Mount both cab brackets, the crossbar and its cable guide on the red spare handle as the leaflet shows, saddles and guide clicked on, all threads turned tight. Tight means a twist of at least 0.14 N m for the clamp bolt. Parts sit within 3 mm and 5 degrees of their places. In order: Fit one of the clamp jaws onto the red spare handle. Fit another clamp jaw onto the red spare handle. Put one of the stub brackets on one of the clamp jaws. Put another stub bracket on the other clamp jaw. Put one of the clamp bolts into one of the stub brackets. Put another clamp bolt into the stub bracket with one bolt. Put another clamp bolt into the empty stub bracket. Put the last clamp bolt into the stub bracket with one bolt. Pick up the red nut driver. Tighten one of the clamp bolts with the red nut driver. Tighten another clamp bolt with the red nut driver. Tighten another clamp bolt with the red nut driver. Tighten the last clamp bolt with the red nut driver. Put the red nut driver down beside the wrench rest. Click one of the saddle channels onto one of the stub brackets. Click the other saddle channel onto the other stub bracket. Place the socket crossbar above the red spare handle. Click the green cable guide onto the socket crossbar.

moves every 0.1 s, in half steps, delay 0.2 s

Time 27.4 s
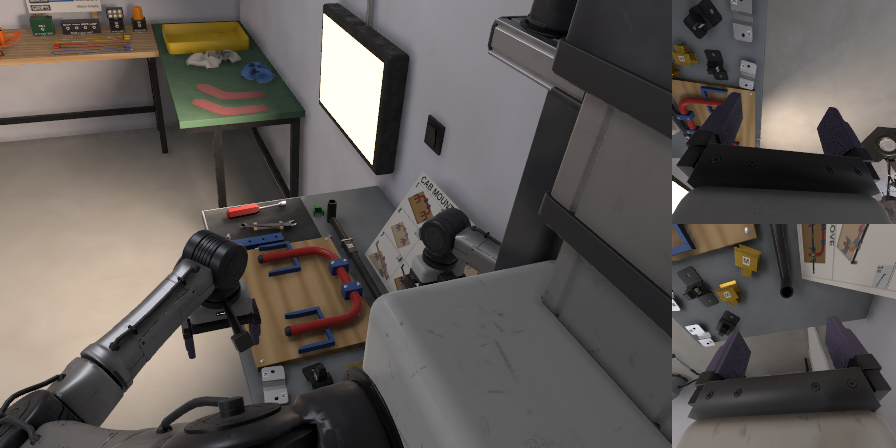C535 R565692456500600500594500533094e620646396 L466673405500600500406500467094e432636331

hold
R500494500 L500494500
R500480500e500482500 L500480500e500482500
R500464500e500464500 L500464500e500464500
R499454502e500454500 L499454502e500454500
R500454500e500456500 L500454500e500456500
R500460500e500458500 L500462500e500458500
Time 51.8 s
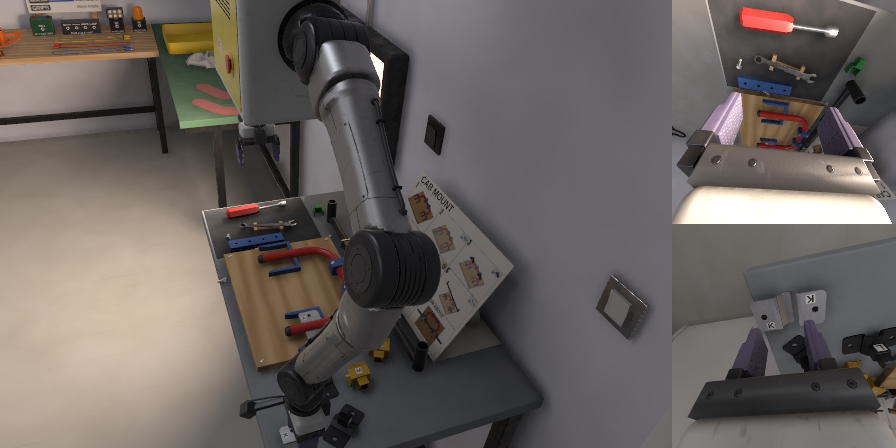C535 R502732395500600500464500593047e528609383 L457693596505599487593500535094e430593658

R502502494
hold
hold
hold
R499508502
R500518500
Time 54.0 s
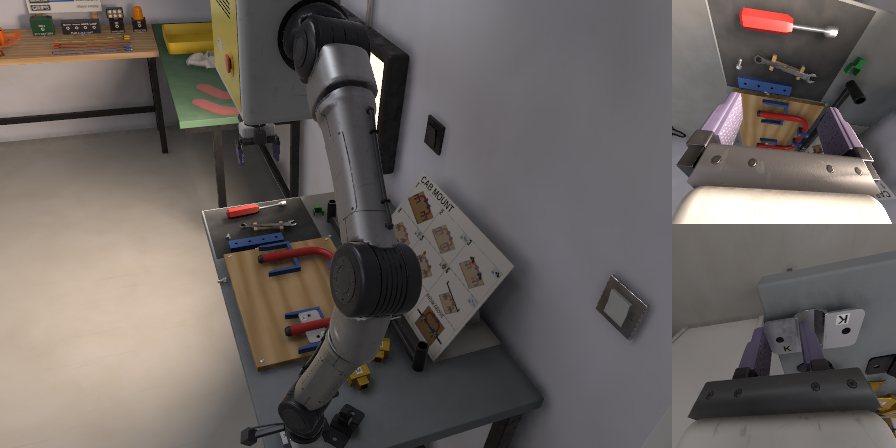C535 R502743394500600500464500593036e524618388 L457693597505599487594500535094e430593658

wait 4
R499494502
R498486506
R494480523
R487478542
R478478571
R470482593
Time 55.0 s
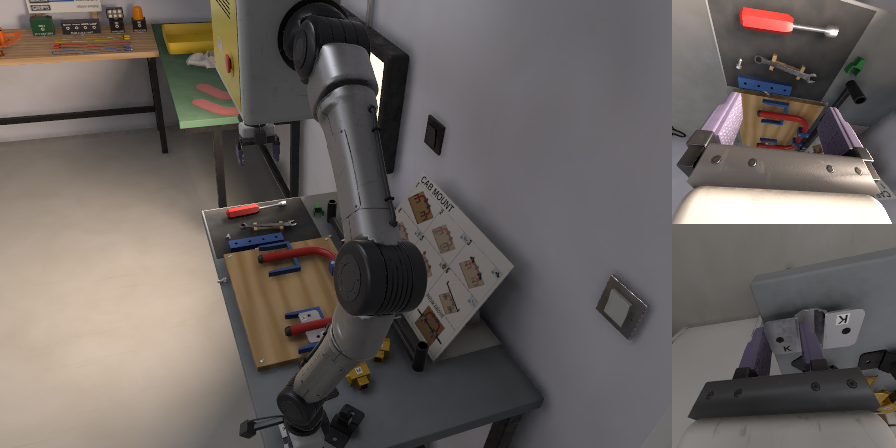C535 R500739400500600500464500593036e526617387 L457693596505599487593500535094e430593658

R466486609
R463488614
R464488617
R464490617
R464490617
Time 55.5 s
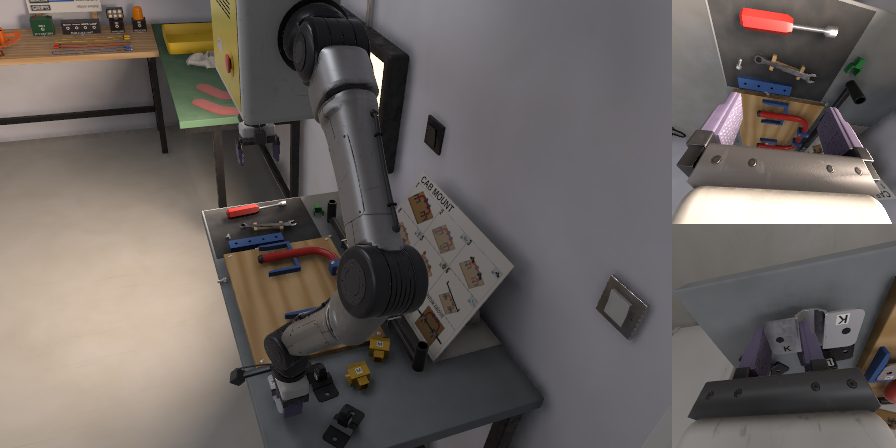C535 R490735430500600500464500593036e527624393 L457693596505599487593500535094e430593658

R464490617
R463490619
R464490617e480560561
R464490617e478560566
R464490615e472558571
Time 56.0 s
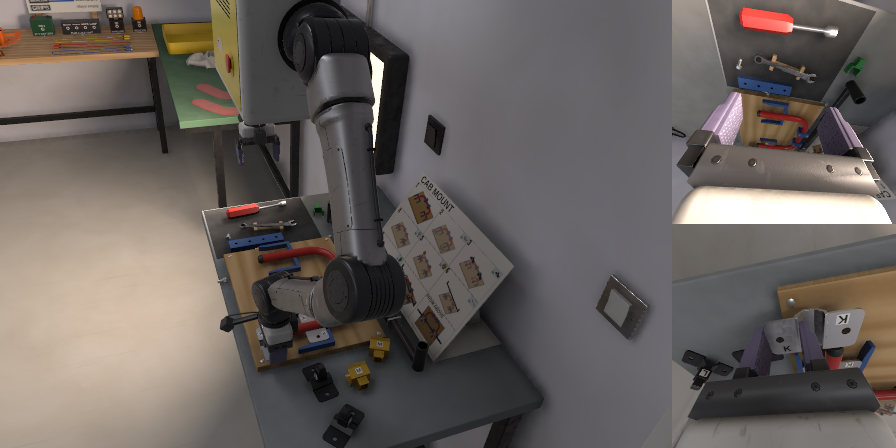C535 R480733461500600500464500593036e521639406 L457693597505599487593500535094e430593658

R462490616
R462490616
R464490617
R464490617
R464490617
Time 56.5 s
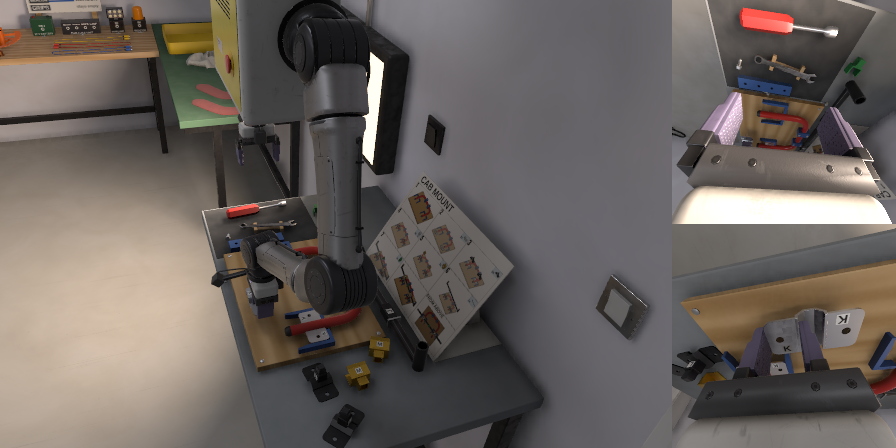C535 R470730492500600500464500593036e512653426 L457693596505599487593500535094e430593658

R464490615
R466494609
R469498603
R475506580
R481514557
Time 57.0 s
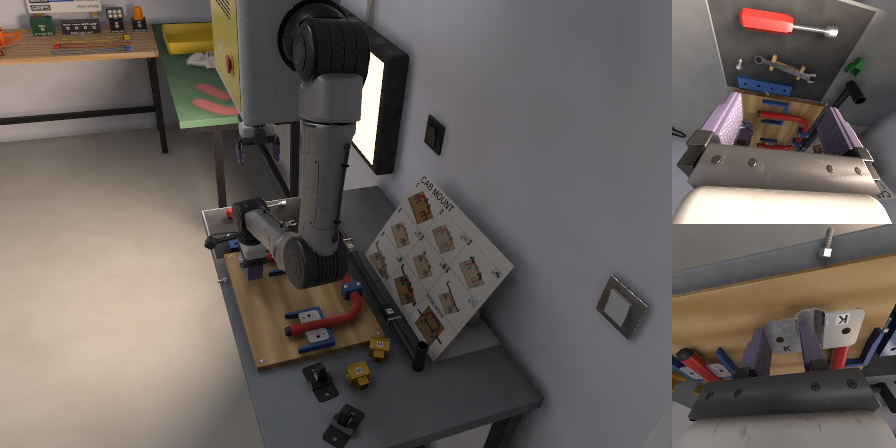C535 R461729519500600499464501593036e501661452 L457693597505599487593500535094e430593658

R489518530
R496516511
R500510500
hold
R499500502500502500500
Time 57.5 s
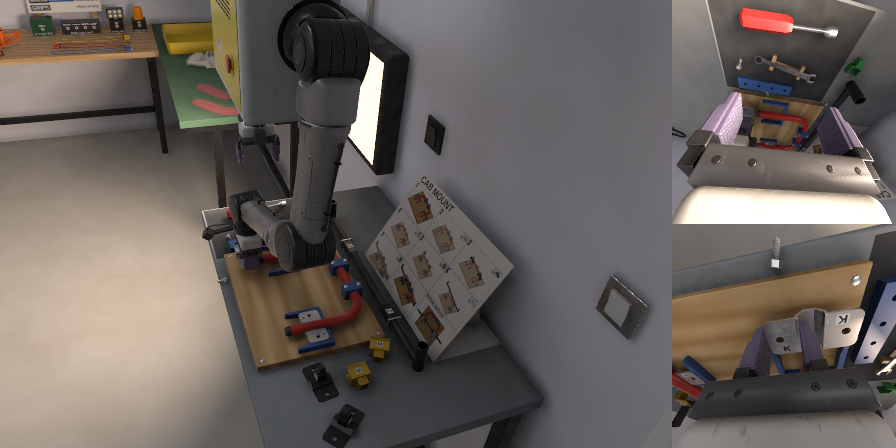C535 R458733527500600500464500593036e498661460 L457693596505599487593500535094e430593658

hold
R500498500
hold
hold
hold
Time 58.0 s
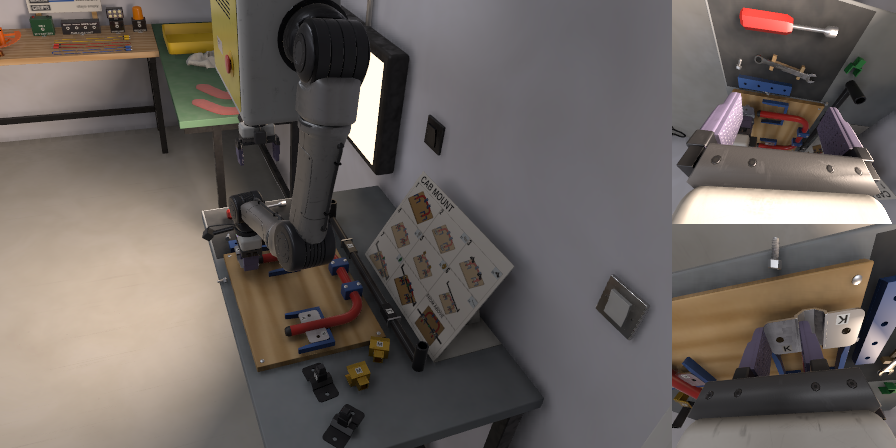C535 R458733527500600499465500594036e497661461 L457693597505599487593500535094e430593658

R500504500
R500508500
R500512500
R500516500
R503518499
R502514501502500501500
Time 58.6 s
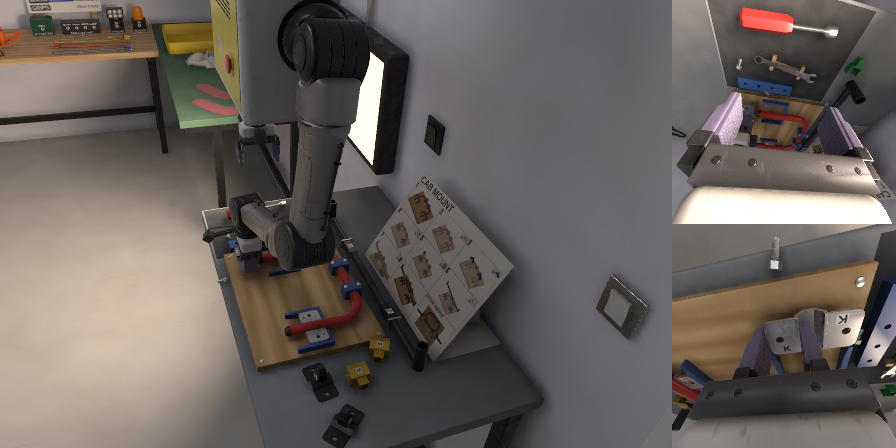C535 R458736527500600499465500594036e497661461 L457693597505599487594500535094e430593658

R500510500
R500506500
hold
hold
hold
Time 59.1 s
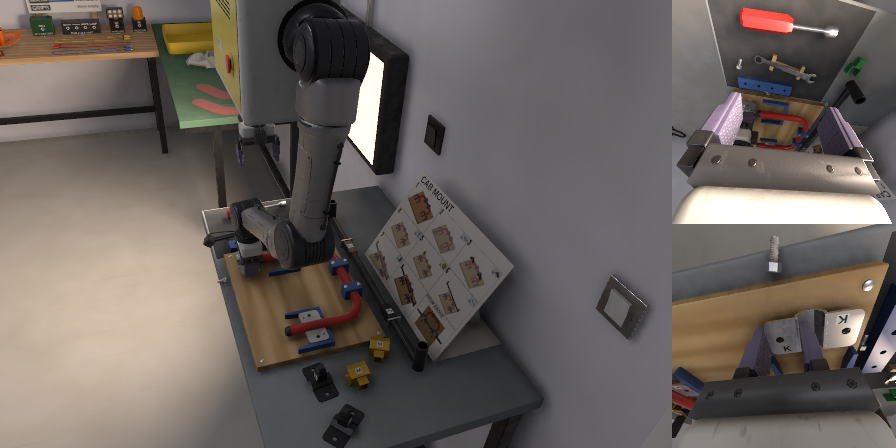C535 R459739527500600500465500594036e497661462 L457693596505599487593500535094e430593658

R498500499500500500511
hold
hold
hold
hold
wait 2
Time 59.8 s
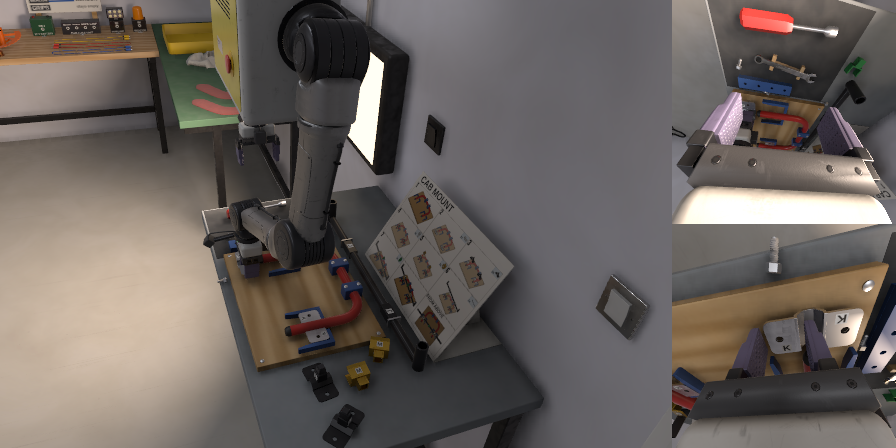C535 R459739527500600500465500594047e497661462 L457693597505599487593500535094e430593658

hold
R500492500
R496484501
R477482504
R457486508
R439492510
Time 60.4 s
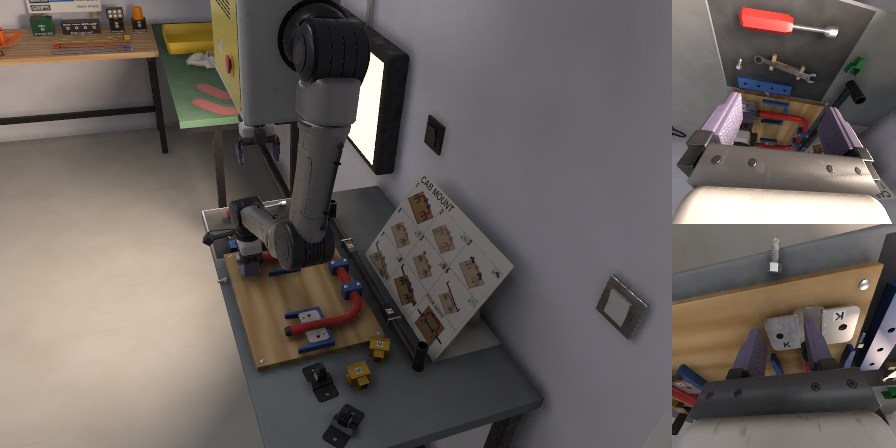C535 R455736528500600500465500594047e496661462 L457693596505599487594500535094e430593658

R436502511
R452514510
R476524508
R504524508
R524518511
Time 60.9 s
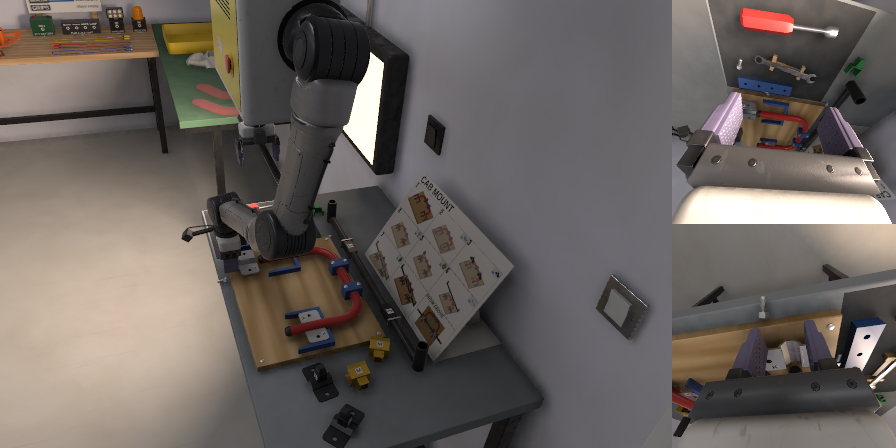C535 R444739530500600500465500594047e487660468 L457693597505599487594500535094e430593658

R539508514
R547502517
R551502517
R551500517
R550500516
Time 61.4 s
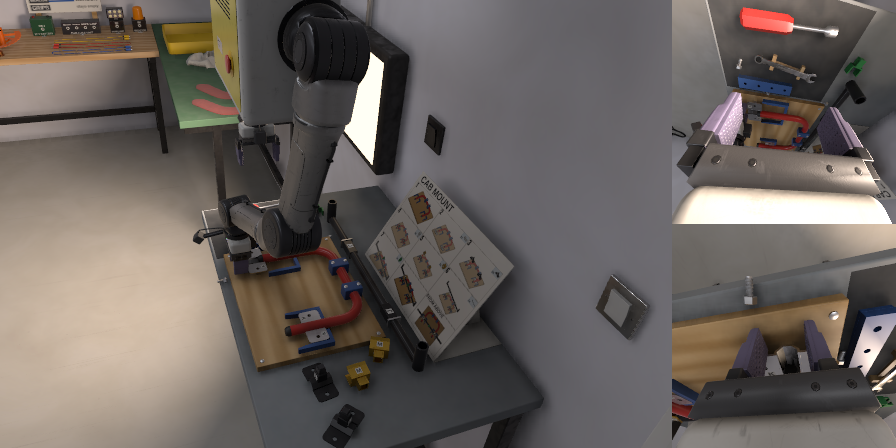C535 R455740534500600500465500594047e492661470 L457693597505599487593500535094e430593658

R547500517
R543500516
R538500514
R534500510
R526500510
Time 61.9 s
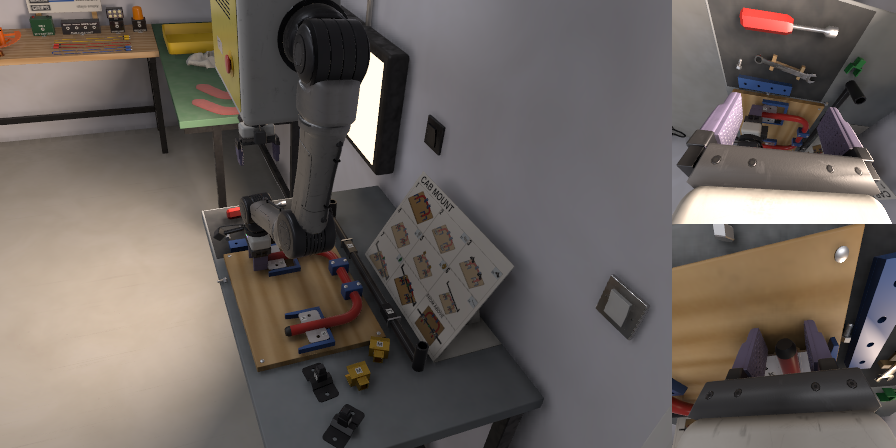C535 R466740538500600500465500594047e499661471 L457693596505599487593500535094e430593658

R517500506
R511500504
R506500502
hold
hold
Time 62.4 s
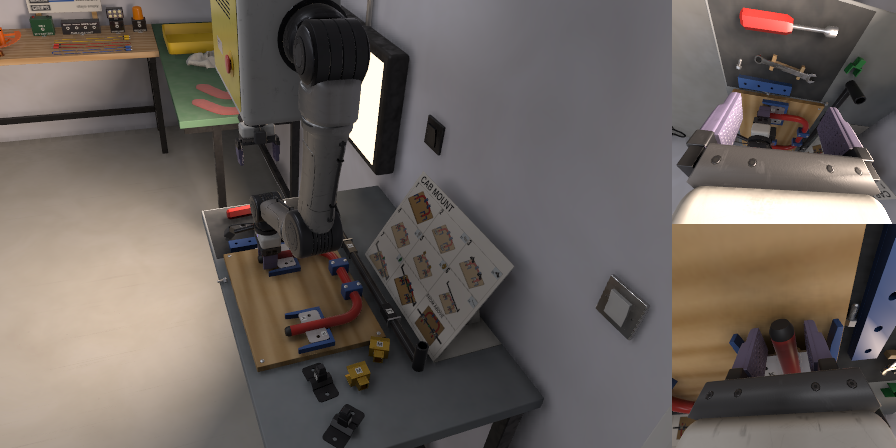C535 R469740539500600500465500594047e501661471 L457693596505599487594500535094e430593658

R500498500
R496492499
R495480496
R495470490500500500493
R506464472
R517462453500498500500
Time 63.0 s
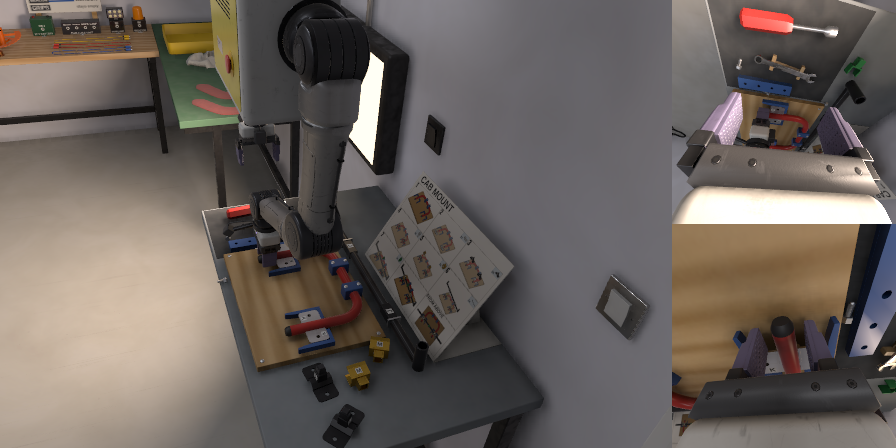C535 R469735538500600500465500594047e502661469 L457693597505599487594500535094e430593658

R532472424498496499500
R541484400498496499500
R548492386500496500500
R550496380500496500500
R550498380500496500500
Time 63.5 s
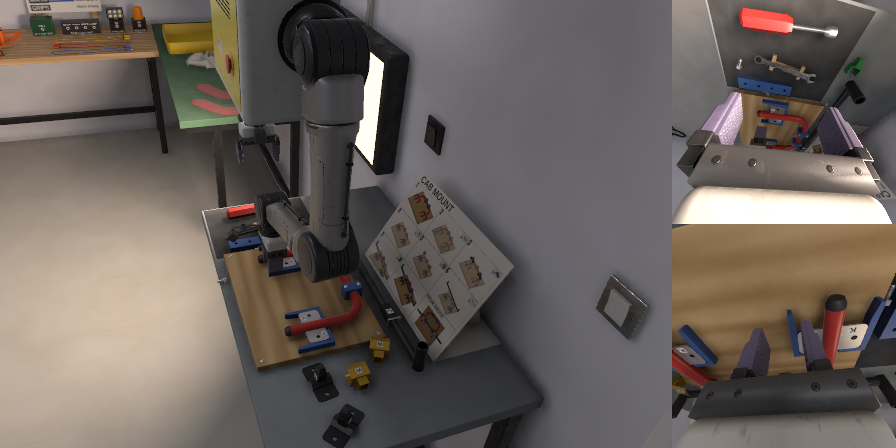C535 R479729514500600500462500593040e512660447 L457693596505599487593500535094e430593658

R548498379500496500500
R548498379500496500500
R550498382500494500500
R550498382
R550498380500496500500
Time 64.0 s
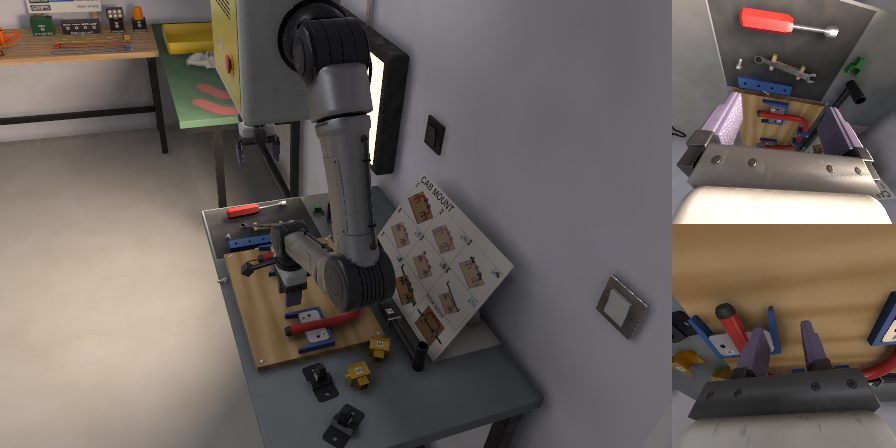C535 R491729486500600500459500591040e525648420 L457693596505599487593500535094e430593658

R548498379498496499500
R549498384500496500500
R545500393500496500500
R540500402500496500500
R529500427
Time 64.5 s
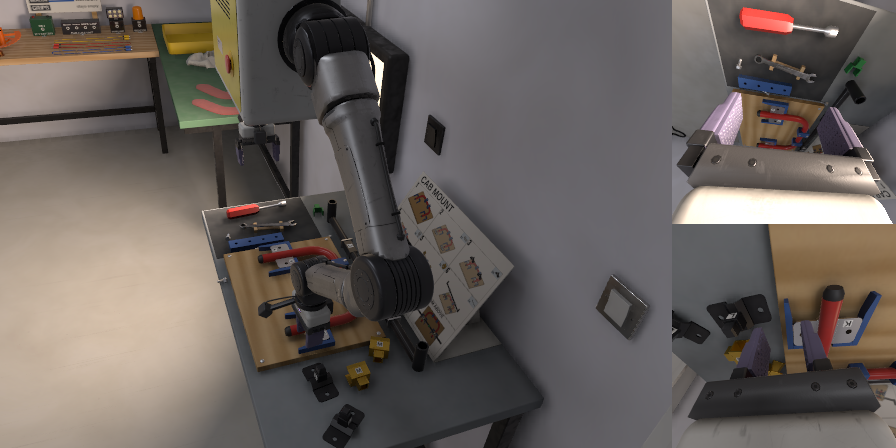C535 R506728452500600500455500589040e534629399 L457693596505599487593500535094e430593658

R519500454500498500500
R509500480
hold
hold
hold
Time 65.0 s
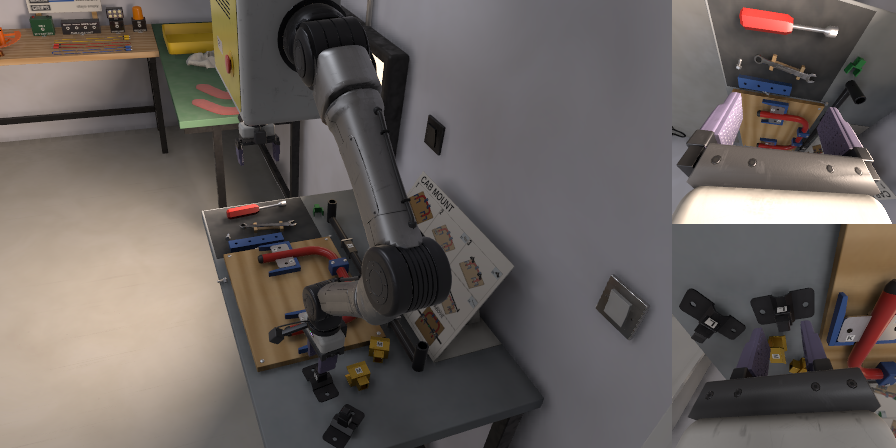C535 R509728443500600500454500589040e536622394 L457693597505599487594500535094e430593658

hold
R500506500
R500514500
R500522500
R500528500
R500534500498500499500
R500536500
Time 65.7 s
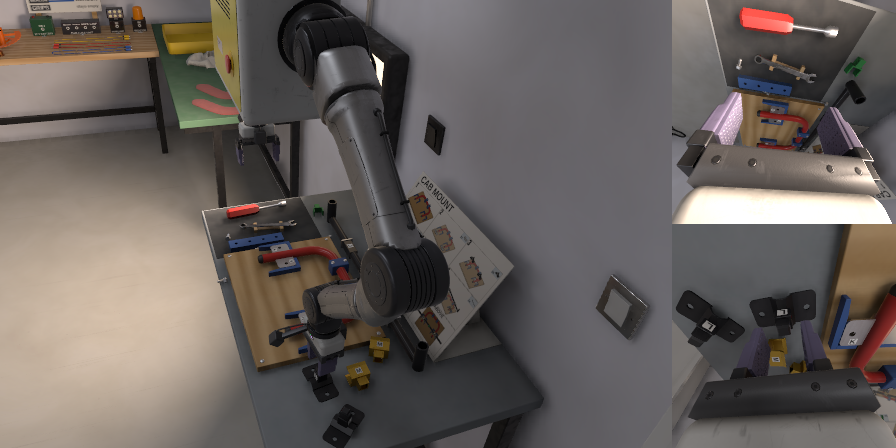C535 R509732443500600500454500589040e535624396 L457693597505599487593500535094e430593658

R499532502
R500524500
R500516500
R498510499
hold
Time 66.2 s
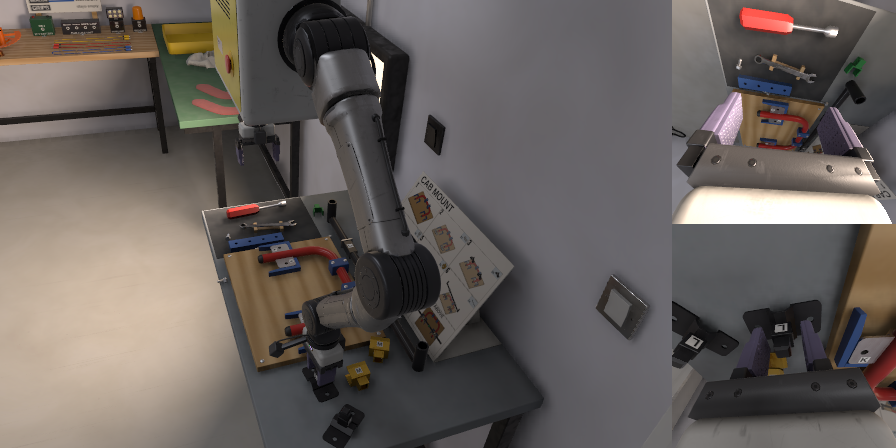C535 R509740443500600499454501589040e534629400 L457693596505599487593500535094e430593658

hold
R503500499500500500460
hold
hold
hold
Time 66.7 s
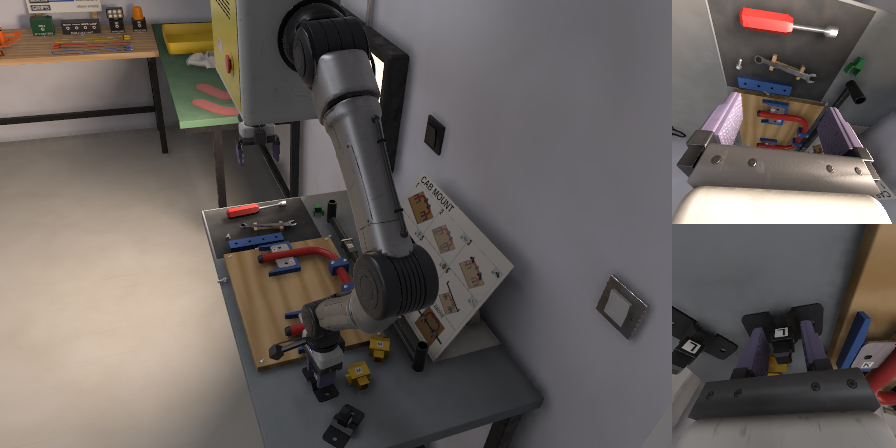C535 R509741443500600500454501589039e534630400 L457693596505599487593500535094e430593658

hold
hold
hold
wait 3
R499492502
R499482504
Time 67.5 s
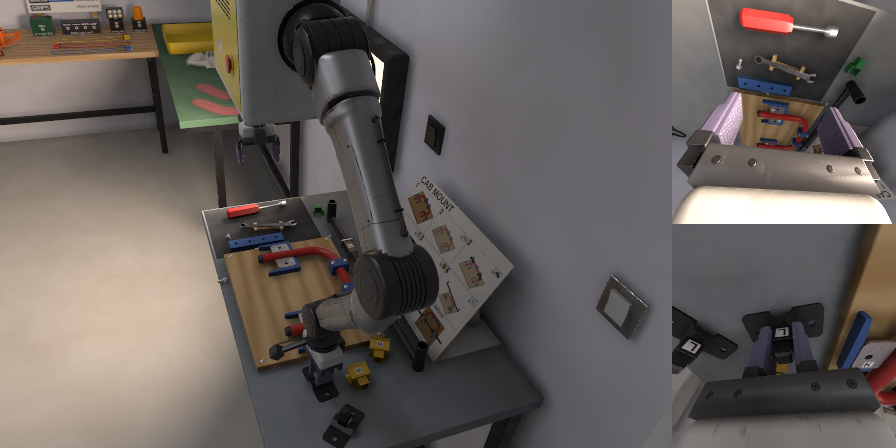C535 R509740443500600499454501589022e534630400 L457693597505599487594500535094e430593658

R498464512500502500500
R497450526
R493444549500506500500
R488448572500508500500
R486462597500510500500
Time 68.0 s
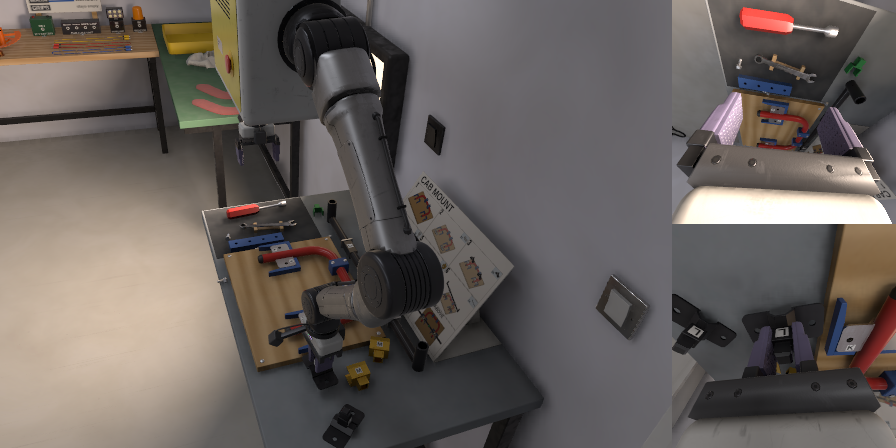C535 R508731449500600499456501590022e535627398 L457693596505599487593500535094e430593658

R484478607500510500500e500552551
R485492599500510500500
R488500581500508500500
R492506552
R497506531502502501500
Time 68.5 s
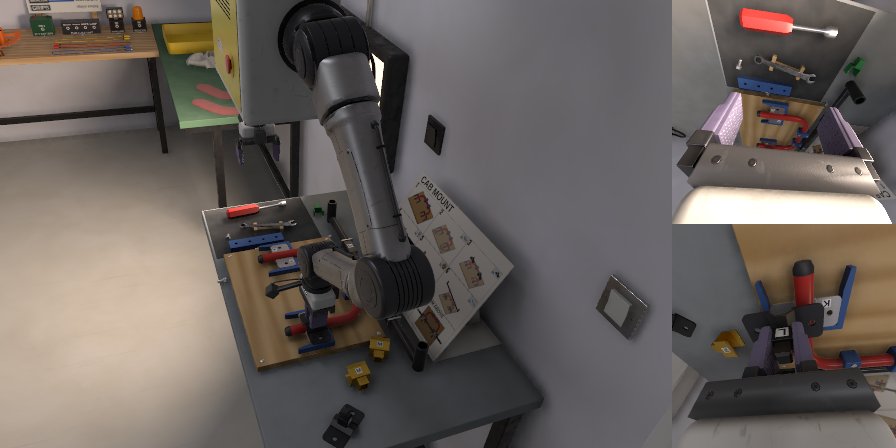C535 R504725474500600499464501593022e534638410 L457693597505599487593500535094e430593658

R500504513
hold
hold
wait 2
R500504500
R500510500
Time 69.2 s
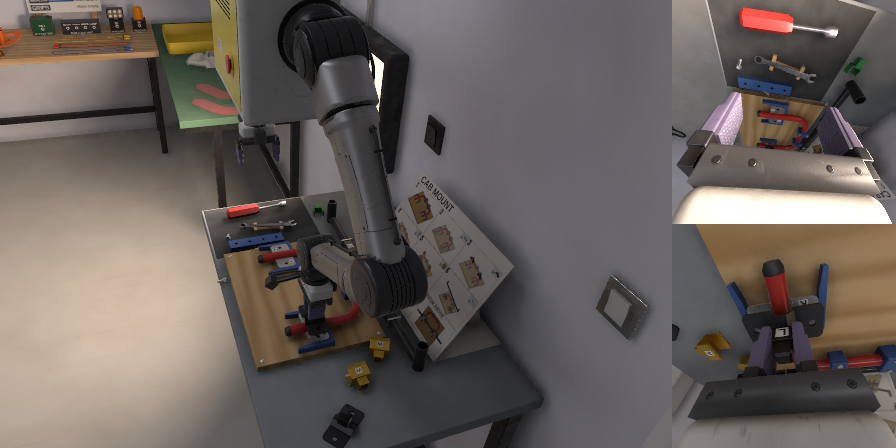C535 R504727478500600500465500594022e533641413 L457693596505599487593500535094e430593658

R500514500
R501518498499502497500
R501518498
R500516500500500500500
R502510501
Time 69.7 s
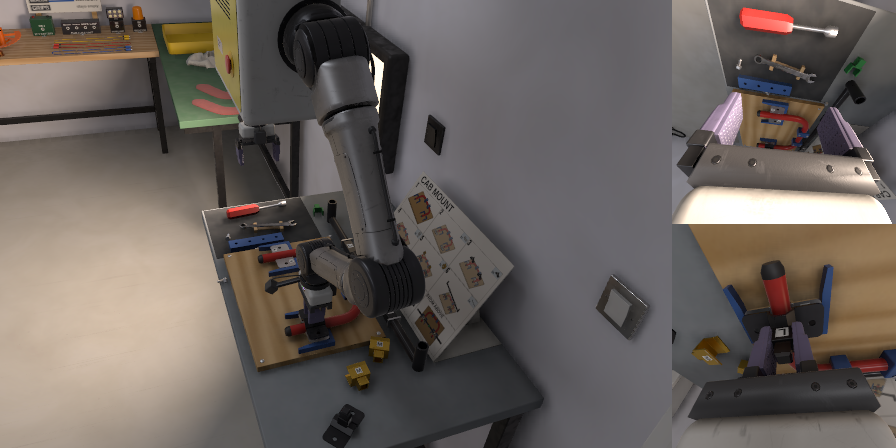C535 R504731478501600499466501594022e532642414 L457693597505599487594500535094e430593658

R500506500
hold
hold
R500502500500500500518
hold
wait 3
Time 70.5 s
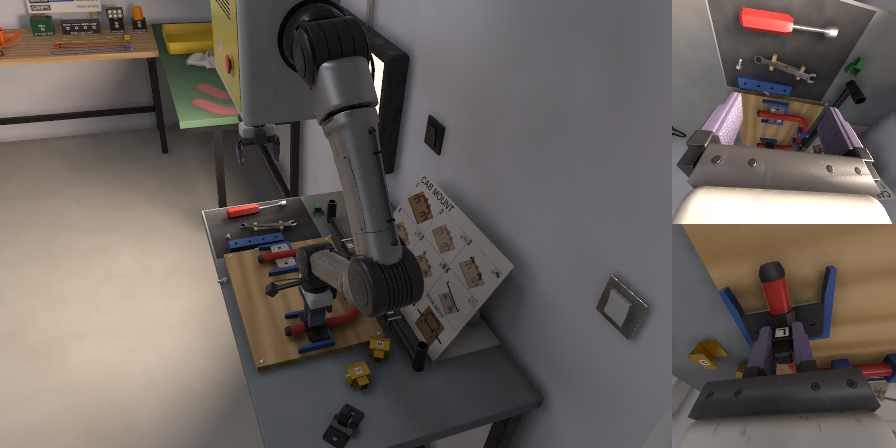C535 R504732478500600499465501594022e532643415 L457693596505599487593500535094e430593658

hold
hold
hold
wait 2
R498492499
R498482499
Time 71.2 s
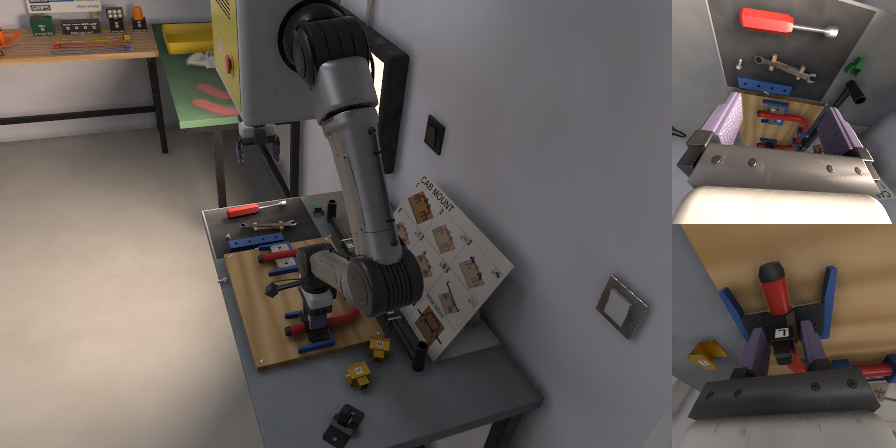C535 R504732478500600500465501594040e532643415 L457693597505599487594500535094e430593658

R501468496500502500500
R504456489500506500500
R510454466500514500500
R517462442500524500500
R526480412500536500500
